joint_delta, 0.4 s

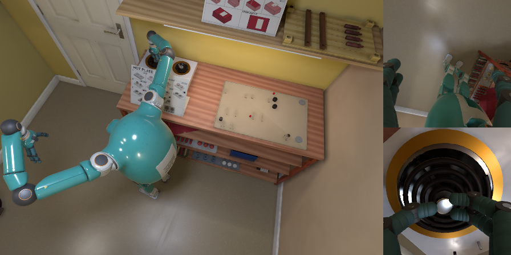R joints 82 99 -100 60 -62 74 -10, 351 -703 953, -2 0 -100, -95 31 1, 15, tips 0 -21 129, 12 10 131, -12 11 131. L joints 112 91 -70 108 -61 108 -14, 359 320 1195, 0 0 -100, 47 -88 0, 126, tips 0 75 145, 12 -74 147, -12 -74 147. Torso joints 482. Base. Camera -522 336 2313, 20 -42 -89, -87 -49 3

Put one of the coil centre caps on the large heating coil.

R496500499505501493502485t500505498i500494497m500495497 B500500500
